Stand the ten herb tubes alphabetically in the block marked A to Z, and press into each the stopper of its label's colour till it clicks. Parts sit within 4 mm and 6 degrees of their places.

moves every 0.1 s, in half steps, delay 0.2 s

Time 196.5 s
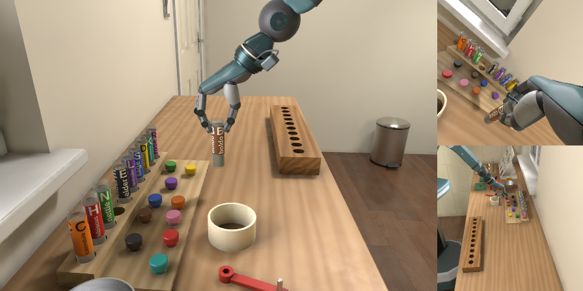C523 R504558414499600500403499522019t515529624i524563625m506564625e596443398

R599502567500522498500
R599502565500522498500
R600502563500522498500
R600504562500524498500
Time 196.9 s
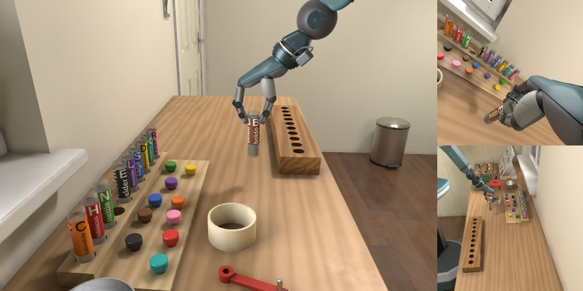C523 R525558427499600500407500537019t515529624i524563625m506564625e607438400

R590506555500522498500
R577508546500520498500
R556510532500514498500
R538510520500508498500t502517495
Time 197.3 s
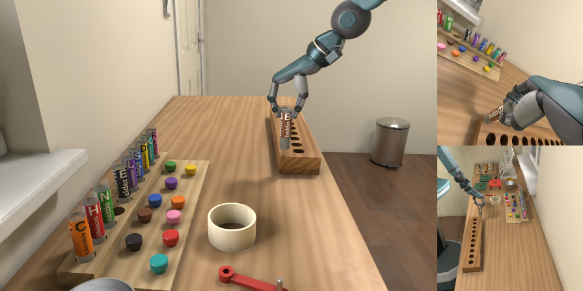C523 R545560439500600499415500553019t515529624i524563625m506564625e616435400

R519506513
hold
hold
R501500502500500500500
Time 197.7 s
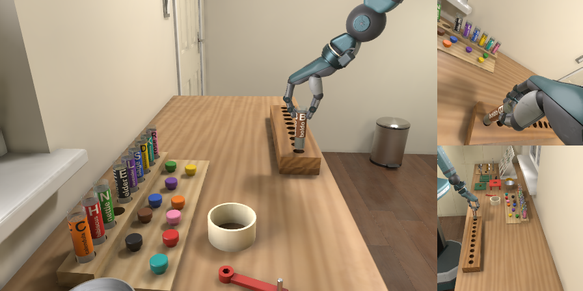C523 R550561441500600500417500556019t516529624i524563625m506564625e617435401

hold
R500508502
R499516504
R500526502500502500500
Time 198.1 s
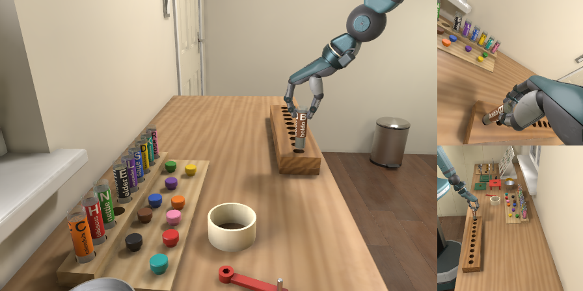C523 R550562441500600500417500556019t516529624i524563625m506564625e617435401

R500532500
R502536499
R502532499
R502520500
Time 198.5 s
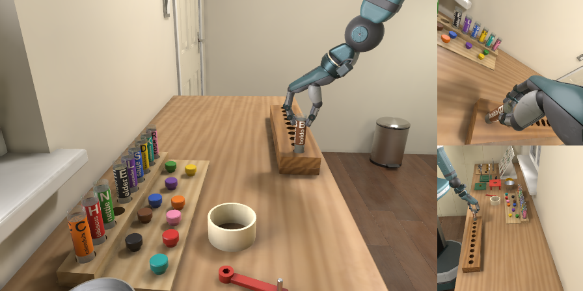C523 R551568442500600500417500556019t516529624i524563625m506564625e611438405

R502508500
R500502500
hold
hold
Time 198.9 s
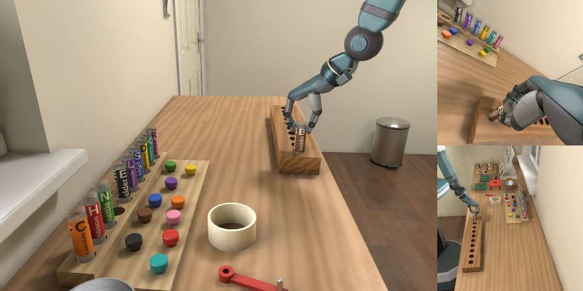C523 R551571442500600500417500556019t516529624i524563625m506563625e609439407

R500500500500500500500
Rt502513496i499493498m499494497
R500502500t501505499i500498499m500498499
Rt500499500i500501500m500501500
Rt500497500i500503500m501503500
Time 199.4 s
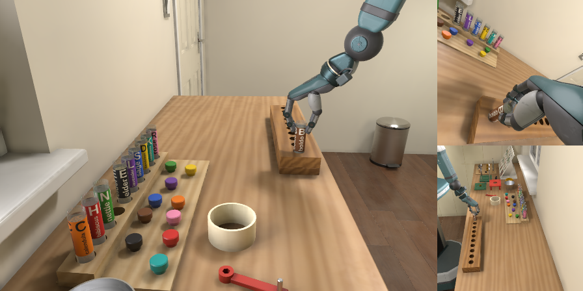C523 R551571442500600500417500556020t516528624i524564625m506564625e609439407

R500498500t500495500i500505500m500505500
R500488500t499492500i500509500m500509500
R500474500t499494500i500507500
R502458500m500504500
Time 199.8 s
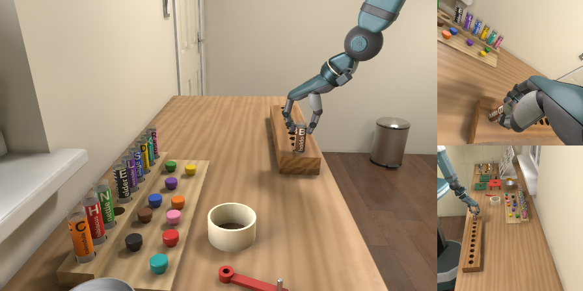C523 R551569442500600500417500556034t516522624i524571625m506571625e609439406

R497450497500498500500t500499500
R475458477500490500500
R449472457500482500500
R428486439500476500500
